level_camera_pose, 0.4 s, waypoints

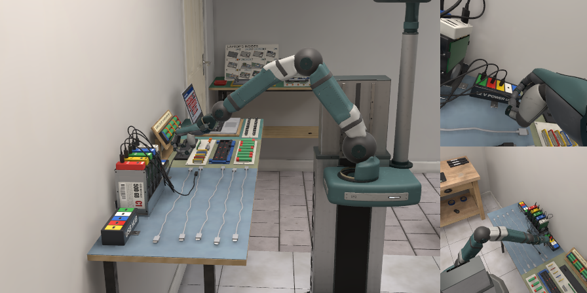R -168 588 1861, -30 95 -9, -84 -22 49, 0, tips 17 37 106, 19 52 108, 6 44 66. Base. Camera 681, -1 29 96, 100 2 0
R458647715470595491416478549000t500500500i500500500m500500500 B500500500

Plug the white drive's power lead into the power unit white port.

R458640716450585482430474567000t502509496i502492495m500500499
